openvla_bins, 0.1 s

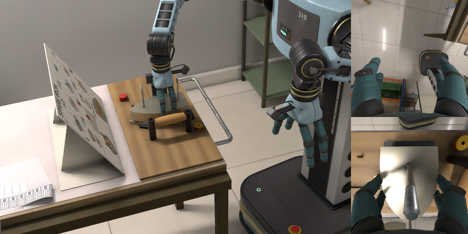R -37 -45 1725, 6 80 59, 28 55 -78, 100, tips 19 -58 132, 19 58 132, -19 58 132, -19 -58 132. L 285 59 1194, 6 80 60, -44 -52 73, 112, tips 19 66 131, 19 -66 131, -19 -66 131, -19 66 131. Base. Camera 1057, -6 -80 -60

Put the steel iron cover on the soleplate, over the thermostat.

128 128 128 128 128 128 198 128 122 127 128 136 127 128 137 127 128 119 127 128 128 128 128 128 128 255 128 128 128 128 128 128 128 128 128 128 128 128 128 128 128
